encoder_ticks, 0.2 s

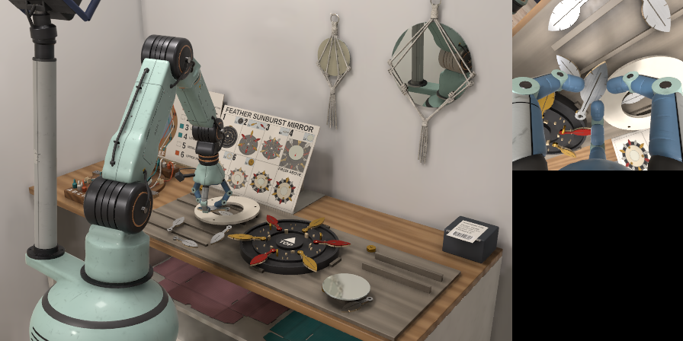R joints -19 27 110 -3 36 -7, 420 153 97, -1 2 -100, 88 47 0, 30, tips 0 -26 133, 19 10 132, -19 11 132. Torso joints 259. Base. Camera -856 -1093 950, 71 59 -38, 63 -77 -2
1837,2353,3295,2016,2456,1964,30,0,-26,133,19,10,132,-19,11,132,259,0,0,2048

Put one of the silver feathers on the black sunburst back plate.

1909,2320,3357,2026,2432,1798,15,0,-19,129,16,4,129,-15,5,129,259,0,0,2048
